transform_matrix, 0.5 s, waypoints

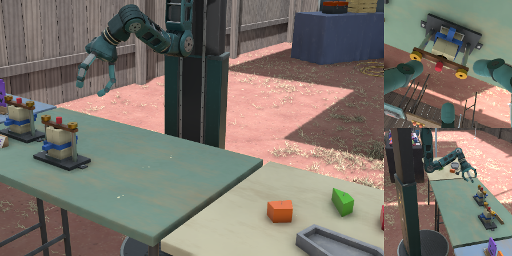R 393 -178 217, 43 -25 -87, 46 89 -2, 69, tips 0 -43 152, 37 22 153, -37 21 153. Base. Camera 1579 560 555, -90 -30 -32, -33 95 2
matrix: -0.775 0.462 0.431 0.393 0.392 0.887 -0.245 -0.178 -0.496 -0.021 -0.868 0.217; gripper: 0.069; thumb: 0.000 -0.043 0.152; index: 0.037 0.022 0.153; middle: -0.037 0.021 0.153
base: 0.000 0.000 0.000

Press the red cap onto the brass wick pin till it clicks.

matrix: -0.957 0.227 0.181 0.413 0.213 0.972 -0.096 -0.189 -0.198 -0.054 -0.979 0.211; gripper: 0.031; thumb: 0.000 -0.025 0.153; index: 0.021 0.012 0.152; middle: -0.021 0.012 0.152
